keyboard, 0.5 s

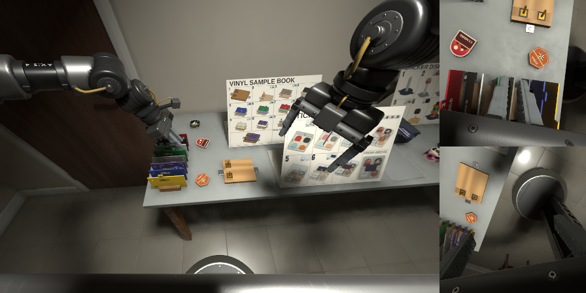R 189 276 230, -15 99 -3, 65 8 -75, 110. L -151 454 403, 42 91 0, 0 0 -100, 14. Base. Head 0 50. Camera 617, 0 77 64, 100 0 0

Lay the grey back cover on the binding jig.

R> d1 r1 s1 L> d1 B 3 0 4.7
